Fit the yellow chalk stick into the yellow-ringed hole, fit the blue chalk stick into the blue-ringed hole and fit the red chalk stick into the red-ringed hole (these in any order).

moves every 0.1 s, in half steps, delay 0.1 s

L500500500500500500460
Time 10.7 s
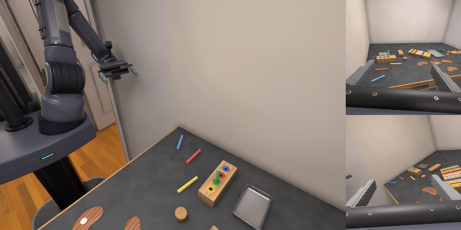C534 R407554292594507533529530409110e317484294 L450562408551507414414501449110e390488445

L507494490500500500460
L517484475500500500460
L533476456
L547472441
L559476431500500500460
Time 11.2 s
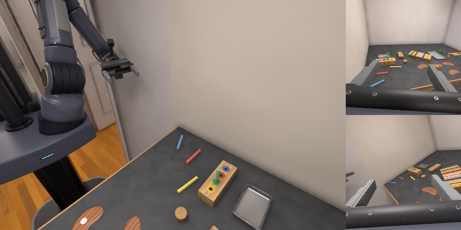C534 R407554292594507532529530409110e317484294 L457558399550508414414501450081e397483438

L569484423498500499460e557486475
R497498501 L577496422500496504469e562492479
L577512429502492514500e564490474
L566522443505486527500e538492477
L552528459508480538500e492494489
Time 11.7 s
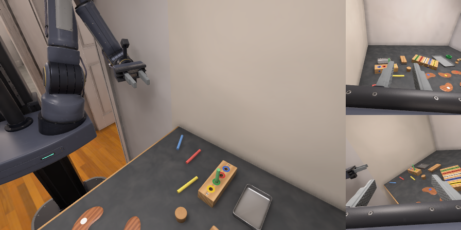C534 R407554292594507533529530409110e316484295 L477559380553515417416493446036e412479431

L537528474509474545500e466496497
L531528482510470547500e462498504
L529528486510466547500
L525526490509462545500
L524526492508460542500
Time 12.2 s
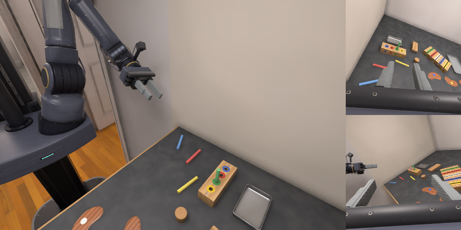C534 R407554292594507533529530409110e316483294 L486567374561547436444468424036e406479431

L523526494509460540500
L519526494508462538500
L513520497506468528500
L509514500505474518500
L507512499505476518500
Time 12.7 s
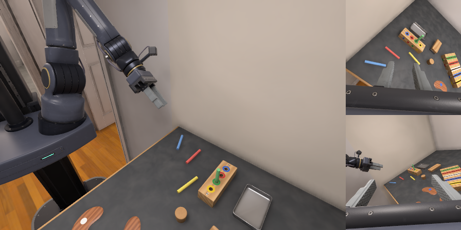C534 R407554292594507533529530409110e317483294 L491574372560569459483462409036e410476424

L508512497504478515500
L506510496504482511500
L504510500504484511500
L503510499505484509500e509494469
L503508499503484508500e511496470
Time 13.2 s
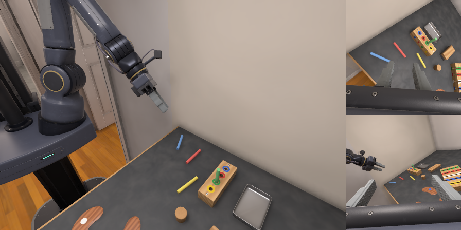C534 R407554292594507532529530409110e316484294 L493577372557577473504464407036e413474414

L504508500502484510500
L505514498505476513500
L510524498509462518500
L515528501511452519500
L516530499511448519500
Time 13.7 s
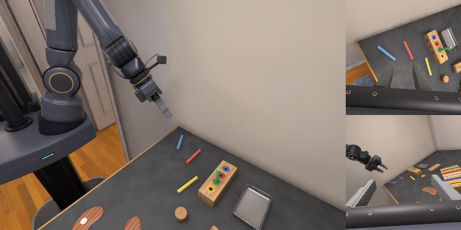C534 R407554292594507533529530409110e316483294 L496582371551586495536473411036e427478415

L513532500514446518500e614552509
L513534502517444515500e613556489
L512536504517446511500e605560476
L513538506519446507500e597564466
L512542508521446506500e587568454
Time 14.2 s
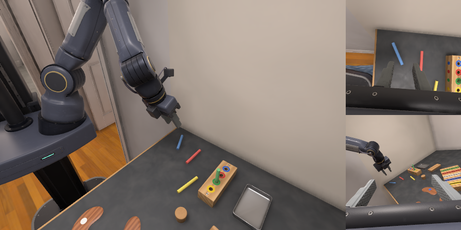C534 R407554292594507532529530409110e316483294 L500592371533590530578491439036e457493412

L512546508523446503500e580572446
L513552511521454499500
L513558515516464499500
L510554516512478499500
L506542514
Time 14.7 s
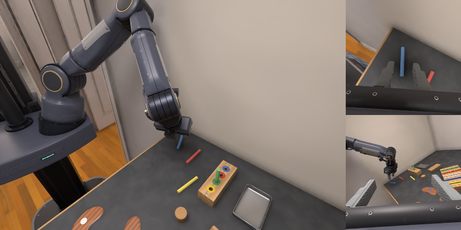C534 R407554292594507533529530409110e316483295 L504607374516583554596500472036e473510400

L503524508
L498508504
hold
hold
hold
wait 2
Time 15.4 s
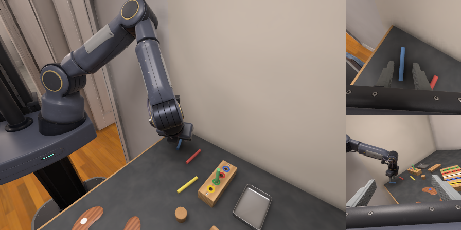C534 R407554292594507533529530409110e316484295 L504611375516582554596500472036e474512400

L496496503
hold
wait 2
L500504504
L500512509500498500500
L498518513
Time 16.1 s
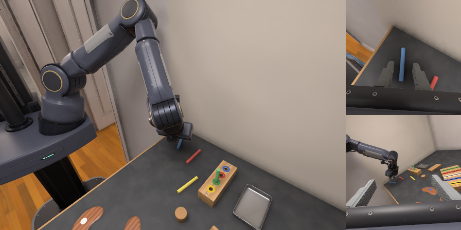C534 R407554292594507533529530409110e316484295 L504611376516582555596500472036e474513400

L499520511
L498520508
L499518506
L498512504
L499506502
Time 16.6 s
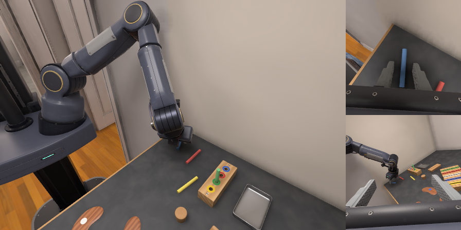C534 R407554292594507533529530409110e316484295 L505617378515582555596500473036e476515400

hold
hold
L497500501500500500464
hold
hold
hold
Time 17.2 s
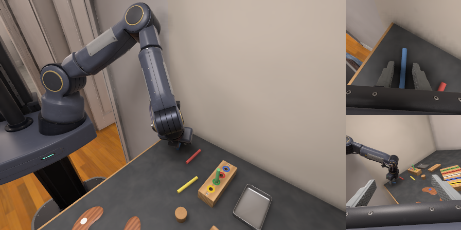C534 R407554292594507533529530409110e316484295 L505618378515582555596500473022e476516400

hold
hold
hold
hold
L501476498
L506452492500504500500e489480508
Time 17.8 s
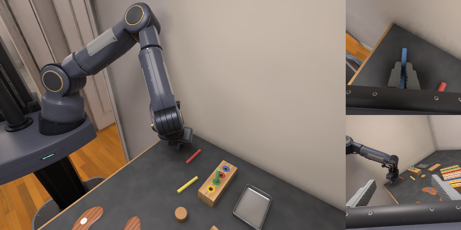C534 R407554292594507533529530409110e316484295 L505616378515582555596500473009e476515400

L513442482501520507500
L521442475505540516500
L523450471509558522500
L523462471510570525500
L521472475513576524500
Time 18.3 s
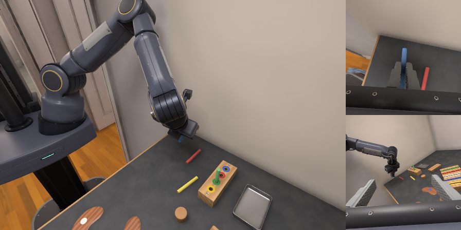C534 R407554292594507533529530409110e316483294 L511602371524583551576517437009e472509401

L520476474516578526500e496496503
L518478478519574525500e498500504
L520482478522574524500e497498501
L518484478523576520500e497496501
L518486478524576519500
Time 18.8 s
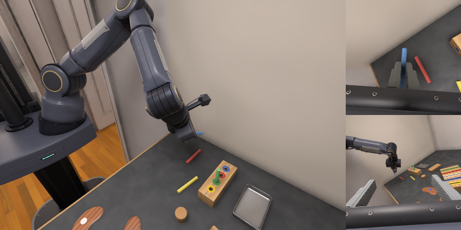C534 R407554292594507533529530409110e316484295 L516597364539581543510543410009e471508402

L517486479527574518500
L515486478530572517500
L517488479532574516500
L517490479533572514500
L517490479538570514500e501502498
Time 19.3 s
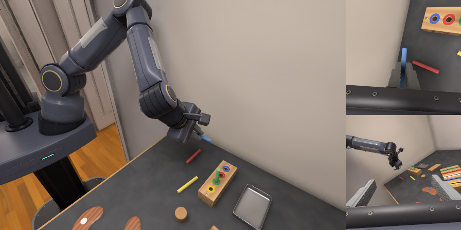C534 R407554292594507533529530409110e316483295 L522594358554577534446562443009e470506401

L517490479539568512500e503504499
L517490479541570511500
L517492479540568509500
L517492479544568506500
L517494479545566504500
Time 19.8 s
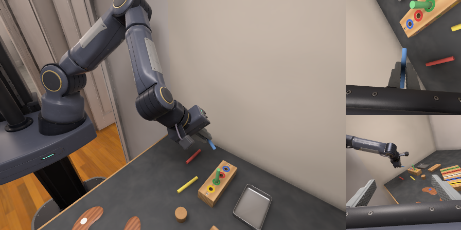C534 R407554292594507533529530409110e316484295 L527592352565572524424564514009e470506400

L518494478547566503500
L517496479550564502500
L518496478553564502500e504506491
L518498478552560499500e506508492
L520500478553560497500
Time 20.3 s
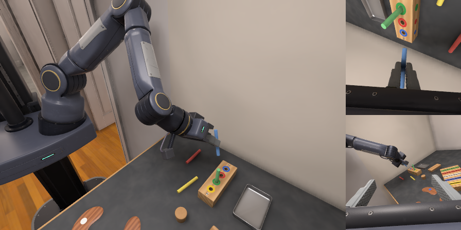C534 R407554292594507533529530409110e316484295 L532592346576564514453538579009e470506397

L519504476554558495500
L519506476549550495500
L518510478543540494500
L514518485525524495500
L510522489510510498500
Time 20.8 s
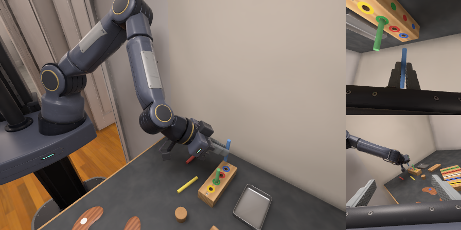C534 R407554292594507533529530409110e316484295 L538595340582557506492501600009e472509392

L506512496
L500504500
hold
hold
hold
L497502501
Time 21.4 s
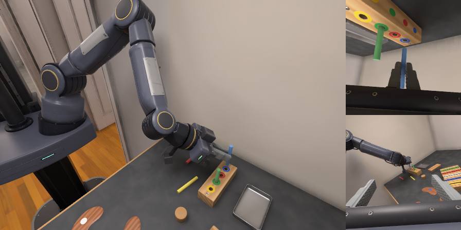C534 R407554292594507533529530409110e316484295 L538597339582557505493500600009e473511391

L497506501
L497508501
L497508501
L497508501
L499508502
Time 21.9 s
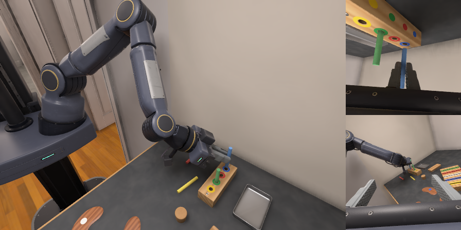C534 R407554292594507533529530409110e316484295 L538600339582557505493500600009e474512390

L500508500
L497508501
L497508501
L497508501e508512502
L499508502
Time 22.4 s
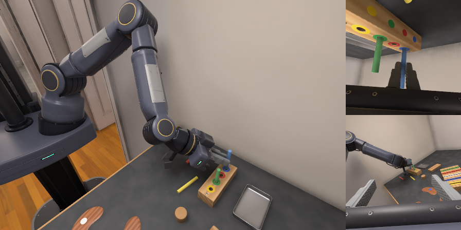C534 R407554292594507533529530409110e316483295 L538602339582557505493500600009e475514390

L499508502
L497508501
L497508501
L498508499
L500508500
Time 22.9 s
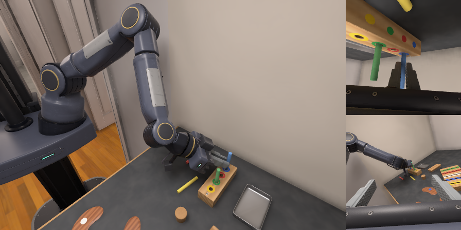C534 R407554292594507533529530409110e316483295 L538605339582557505493500600009e476516389

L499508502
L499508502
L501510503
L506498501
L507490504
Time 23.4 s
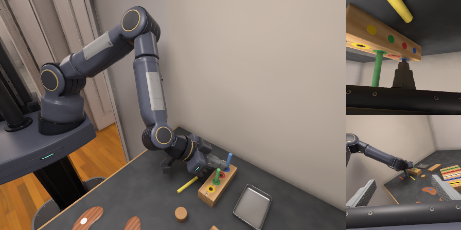C534 R407554292594507533529530409110e316483294 L537607338582557505494500600000e477517389

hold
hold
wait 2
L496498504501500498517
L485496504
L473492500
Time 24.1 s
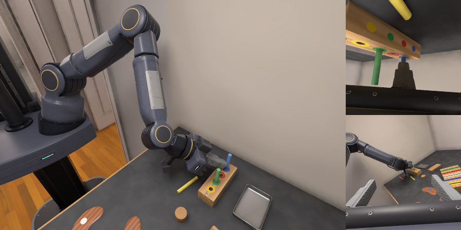C534 R407554292594507533529530409110e316483294 L536606339582556505494500600000e476516389

L469486500
L471480499
L478476500
L482480500
L487486500
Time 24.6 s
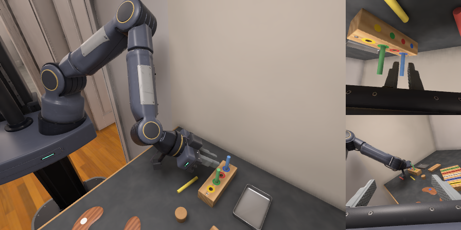C534 R407554292594507533529530409110e316483295 L529602338582556505494500600017e474512389

hold
L497496501
hold
hold
L487492498488490501519
L475486497475480501500
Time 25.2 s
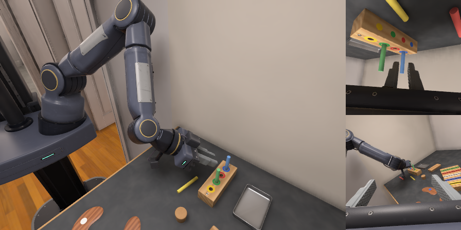C534 R407554292594507533529530409110e316483295 L528600338582557506491503600017e473511389

L470486497462468501500
L471490495453456501500e505508503
L475494492445448499500e511516501
L477498493440444499500
L479498494441442498500
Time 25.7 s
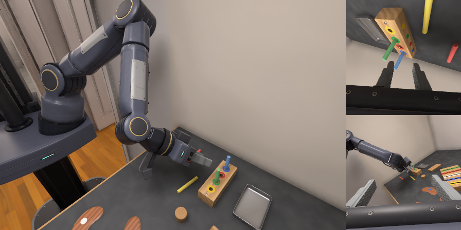C534 R407554292594507533529530409110e316483295 L521598336578561512453546575036e474513390

L479500494442440496500
L481502493440440495500
L483502494441438493500
L483502494444438492500e512526493
L482504491444438490500
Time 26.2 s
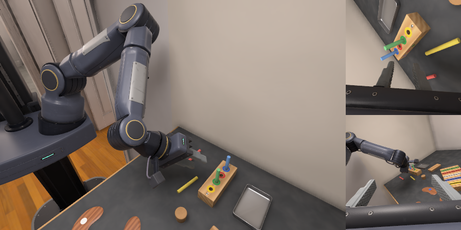C534 R407554292594507533529530409110e316483295 L516599334572566520432573505036e477517388

L483504494445436489500
L485504495448436488500
L485506495449434486500
L485508495450434484500e511528487
L486508493451436482500e511530487
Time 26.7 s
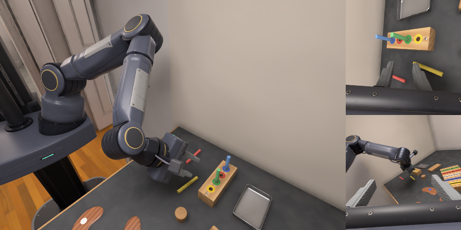C534 R407554292594507533529530409110e316483295 L512601332565570529461563433036e479523384

L486510493451432482500
L486510493453434481500
L487510496456432481500
L487514496457432479500
L487516494458434477500e507532486
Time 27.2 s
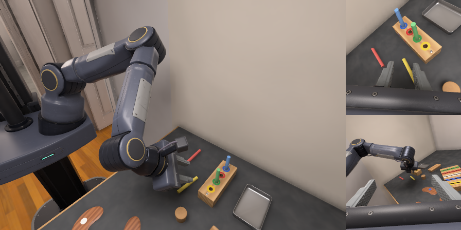C534 R407554292594507533529530409110e316483295 L509604330557573536524527407036e481530380

L489518495463440480500
L494522499470450483500
L497524501481468488500
L498524504490482493500
L501514503
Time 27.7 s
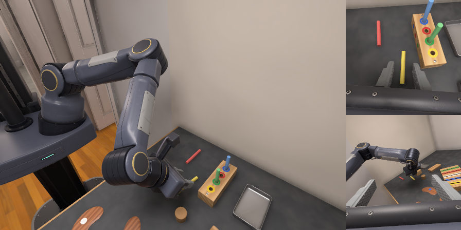C534 R407554292594507533529530409110e316483295 L507611329552575541561500421036e482537378

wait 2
L497498501
L499500502
L503508504
L505516507
L505520507
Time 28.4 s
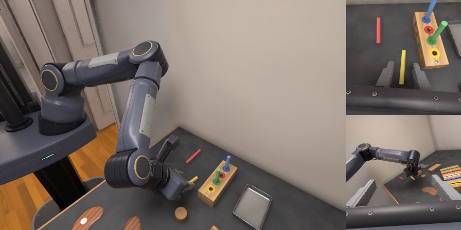C534 R407554292594507533529530409110e316484295 L508613330552575541561500421036e482538378

L504522506
L503518504
L502510501
L499504502
hold
